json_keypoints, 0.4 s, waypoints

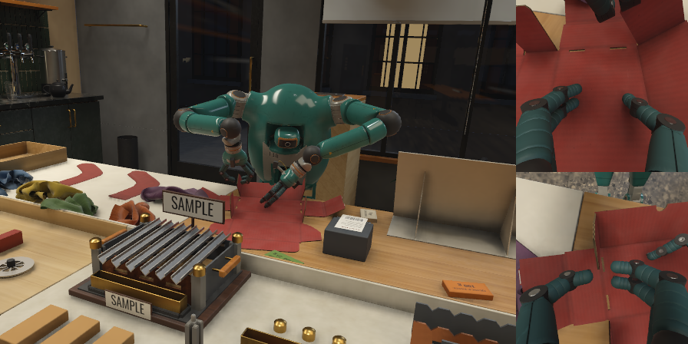R 466 -127 75, -39 4 -92, -2 100 6, 22, tips 0 -20 130, 12 19 131, -12 19 131. L 482 -12 22, 10 -66 -75, -99 -5 -9, 60, tips 0 38 145, 12 -36 146, -12 -41 146. Base. Camera 1936 220 530, -95 -18 -26, -19 98 4
{"right": {"points": [513.4, -132.0, 185.5, 466.9, -147.9, 73.9, 466.0, -105.8, 76.3], "thumb": [0.0, -20.3, 129.6], "index": [11.5, 18.9, 130.6], "middle": [-11.5, 19.1, 130.8]}, "left": {"points": [469.3, 66.7, 111.3, 442.0, -14.3, 18.1, 521.4, -10.3, 25.5], "thumb": [0.0, 38.1, 144.7], "index": [11.5, -36.4, 146.4], "middle": [-11.5, -41.4, 146.3]}, "base": [0.0, 0.0, 0.000]}

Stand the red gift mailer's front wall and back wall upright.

{"right": {"points": [548.9, -130.4, 218.9, 523.9, -145.3, 100.5, 522.4, -102.7, 103.2], "thumb": [0.0, -20.7, 129.3], "index": [11.5, 19.1, 130.5], "middle": [-11.5, 18.9, 130.8]}, "left": {"points": [466.5, 67.7, 100.9, 444.5, -11.4, 6.8, 512.8, -8.5, 13.5], "thumb": [0.0, 33.3, 144.6], "index": [11.5, -33.7, 146.2], "middle": [-11.5, -33.4, 146.1]}, "base": [-0.1, 0.0, 0.000]}
